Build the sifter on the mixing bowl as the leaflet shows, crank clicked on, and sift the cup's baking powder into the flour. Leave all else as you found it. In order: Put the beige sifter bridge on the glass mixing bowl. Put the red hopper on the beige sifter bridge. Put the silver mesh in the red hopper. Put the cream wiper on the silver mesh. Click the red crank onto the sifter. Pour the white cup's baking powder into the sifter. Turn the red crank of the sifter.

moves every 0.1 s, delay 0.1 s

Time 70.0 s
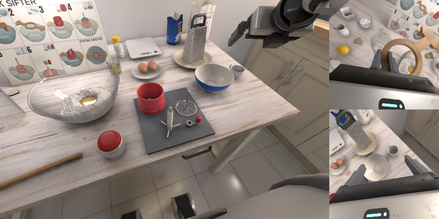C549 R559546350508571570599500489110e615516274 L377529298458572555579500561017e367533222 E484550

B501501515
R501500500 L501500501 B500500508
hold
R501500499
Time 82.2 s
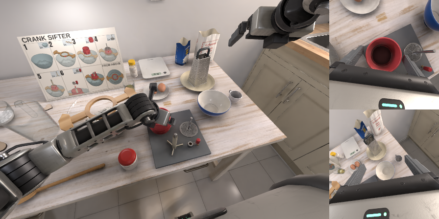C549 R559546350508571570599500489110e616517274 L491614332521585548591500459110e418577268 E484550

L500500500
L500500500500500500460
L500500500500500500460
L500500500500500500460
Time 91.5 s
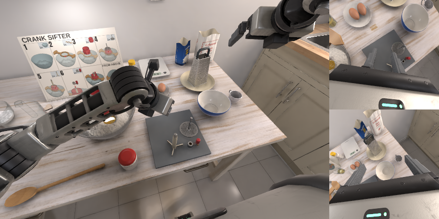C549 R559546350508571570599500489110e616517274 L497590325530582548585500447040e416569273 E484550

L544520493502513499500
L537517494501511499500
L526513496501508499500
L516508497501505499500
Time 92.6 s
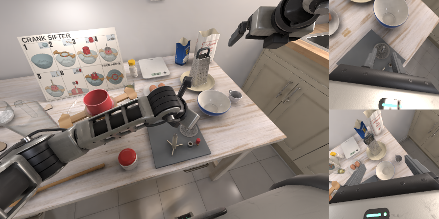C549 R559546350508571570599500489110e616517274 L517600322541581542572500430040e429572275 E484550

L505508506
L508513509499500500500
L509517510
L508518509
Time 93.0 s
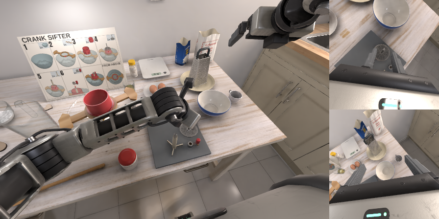C549 R559546350508571570599500489110e616517274 L519603324541581542572500430040e431573275 E484550

L506516506
L503511504
L501506502
hold
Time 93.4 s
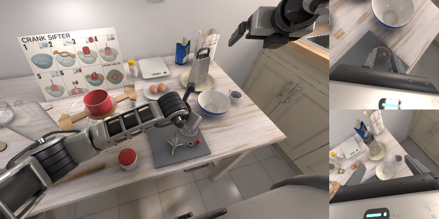C549 R559546350508571570599500489110e616517274 L522609327541581541572500430040e434574274 E484550

hold
L500500500500500500460
hold
hold
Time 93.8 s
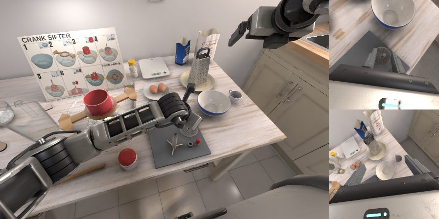C549 R559546350508571570599500489110e616517274 L522610327541581542572500430039e434574274 E484550

hold
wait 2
L500496500
L498490500
L492482501500498500500
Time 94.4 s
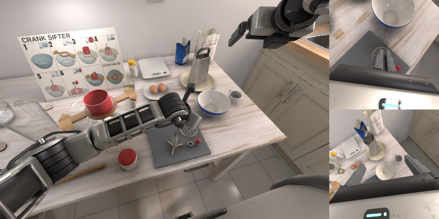C549 R559546350508571570599500489110e616517274 L522610327541581542572500430007e434574274 E484550

L484477502500497500500
L473472502500495500500
L463470503500493500500
L457470503500492500500
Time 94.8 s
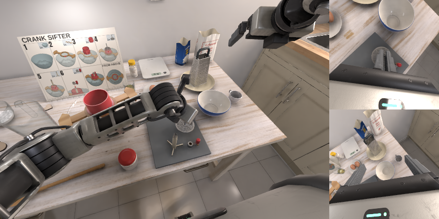C549 R559546350508571570599500489110e616517274 L515600328539581544575500434007e429571275 E484550

L454471503500491500500
L452470504500490500500
L452470504499490501500
L452470504499491501500
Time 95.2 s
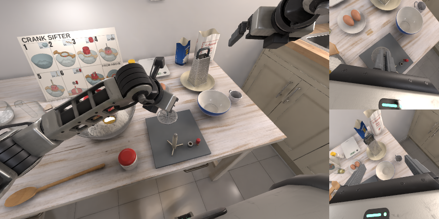C549 R559546350508571570599500489110e616517274 L496587329533581549583500444007e416567274 E484550

L452471503500491500500e474490492
L452471503500490500500
L452471503500490500500
L452471504500491500500
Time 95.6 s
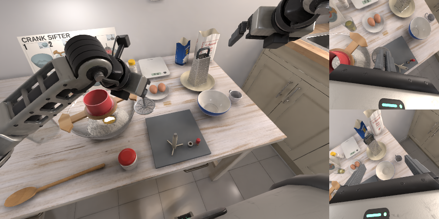C549 R559546350508571570599500489110e616517274 L475574331526581553590499456007e404562271 E484550

L452472504500491500500
L452480504500491501500
L454489503500491501500
L458500503500491500500
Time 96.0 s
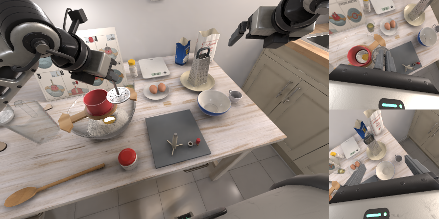C549 R559546350508571570599500489110e616517274 L454563332519581556595500469007e393556266 E484550

L464508502500493500500
L474511501500495500500
L484508501500497500500
L493504501
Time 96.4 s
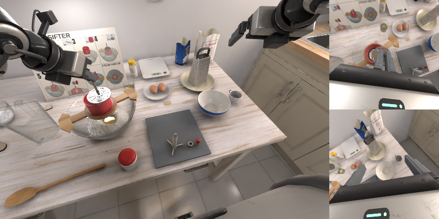C549 R559546350508571570599500489110e616517274 L439565333513581557598500479007e386556258 E484550

L498501501
hold
hold
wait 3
L497500503497499498500
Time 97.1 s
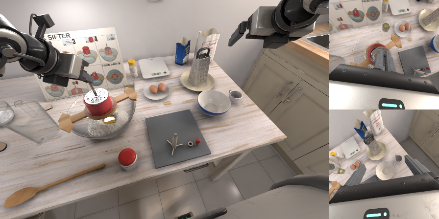C549 R559546350508571570599500489110e616517274 L437566333512581557598500480007e386556257 E484550

L493501506494499496500
L491502509492500495500
L491503511492501495500
L493503508495500496500
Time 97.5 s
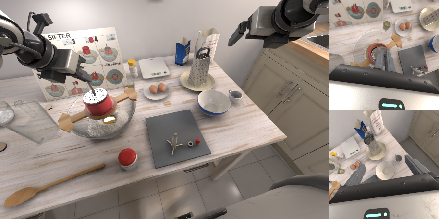C549 R559546350508571570599500489110e616517274 L435566335515584552598495481007e386555259 E484550

L496503504498500498500
hold
L500501500
hold
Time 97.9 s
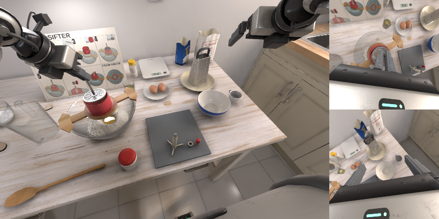C549 R559546350508571570599500489110e616517274 L432568338519586547598489481007e387555260 E484550

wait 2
L499502501
L499504501
L498504502
L498502503
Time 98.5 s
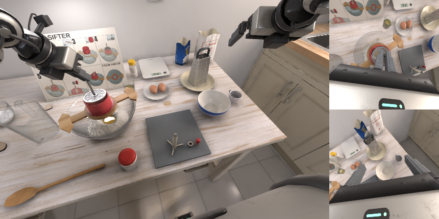C549 R559546350508571570599500489110e616517274 L432568338519586547598489481007e387555259 E484550

L499502501502500501500
L501502499504500503500
L502502497505500504500
L502502497505500503500
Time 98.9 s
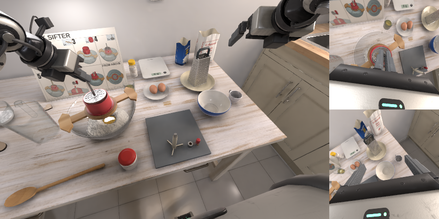C549 R559546350508571570599500489110e616517274 L432570339517585549598491481007e386556258 E484550

L502503497504500503500
L502503497504500503500
L503503497504500503500
L502502498503500502500
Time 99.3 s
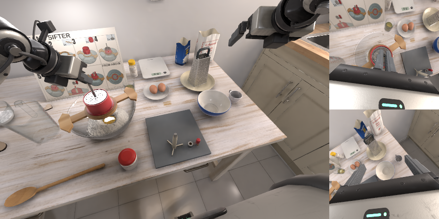C549 R559546350508571570599500489110e616517274 L433571337513583555598497480007e385557256 E484550

L501501499
hold
hold
L500506500
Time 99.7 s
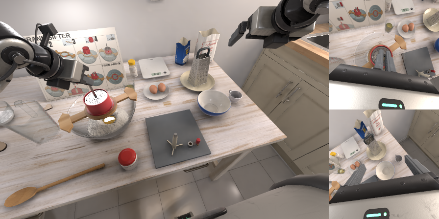C549 R559546350508571570599500489110e616517274 L433571337512581557598500480007e385558255 E484550

L500513500500500501500
L500522500
L500526500501501500500
L500527499
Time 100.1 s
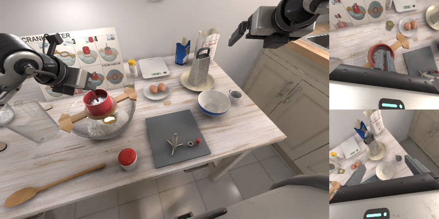C549 R559546350508571570599500489110e616517274 L433578337511581557598501480007e385560254 E484550

L500524499
L500517500
L500509500
hold
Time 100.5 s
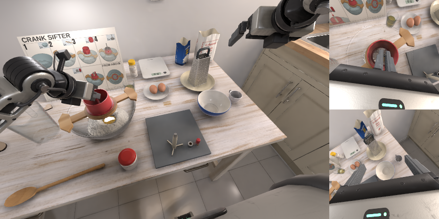C549 R559546350508571570599500489110e616517274 L433587337512581557598500479007e385564250 E484550

L499501500500500500523
hold
hold
hold
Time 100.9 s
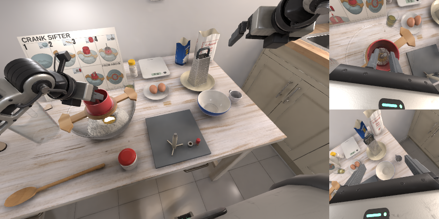C549 R559546350508571570599500489110e616517274 L433588337512581557598500479030e385565250 E484550

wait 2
L500496499
L500491497
L502486495500501500500
L506483493500502500500
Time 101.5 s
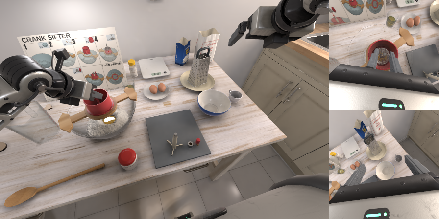C549 R559546350508571570599500489110e616517274 L433585336512581558598500479030e385564250 E484550

L516483488500505500500
L525486485501508500500
L536492481501511499500
L544498479501514499500
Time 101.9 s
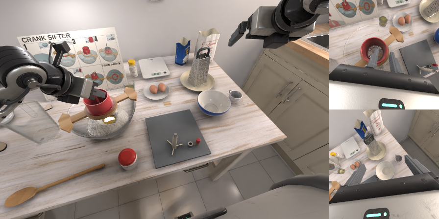C549 R559546350508571570599500489110e616517274 L441578330517580557596501470030e385562251 E484550

L548504478501515499500
L548509479501515499516
L547514479501515499500
L546516479501515499500
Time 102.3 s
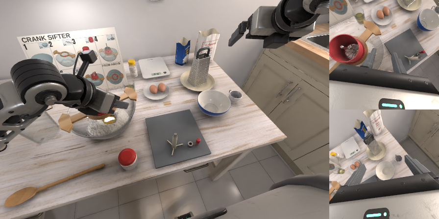C549 R559546350508571570599500489110e616517274 L462581321530579553587500450046e389566255 E484550

L545518478501515499500
L545519478501514499500
L545519478501514499500
L544519479501514499500
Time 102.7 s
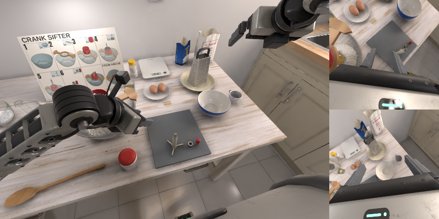C549 R559546350508571570599500489110e616517274 L482589312542578547574500433046e397572257 E484550

L540517481501513499500
L534515484501511499500
L524510488500508499500
L514506492500505499500
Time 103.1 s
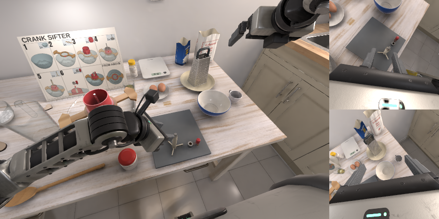C549 R559546350508571570599500489110e616517274 L498596304551577539561501421046e405577259 E484550

L507503496
hold
hold
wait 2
L502505502
